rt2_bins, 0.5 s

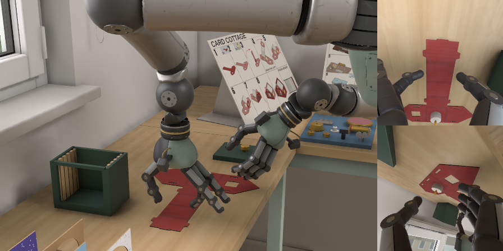R 438 14 64, 61 39 -69, -76 52 -38, 72, tips 0 -46 145, 23 43 146, 0 44 146, -23 44 146. L 441 234 35, 1 1 -100, 94 35 1, 62, tips 0 41 139, 23 -103 129, 0 -39 140, -23 -103 129. Base. Camera -248 1003 550, 61 -72 -32, -77 -64 -1

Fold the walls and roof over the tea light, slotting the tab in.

0 113 143 134 105 78 163 108 128 128 128 128 128 128 128 128 128 128 128 128 128 129 111 127 127 128 130 128 128 128 128 128 128 128 128 128 128 128 128 128 128 128
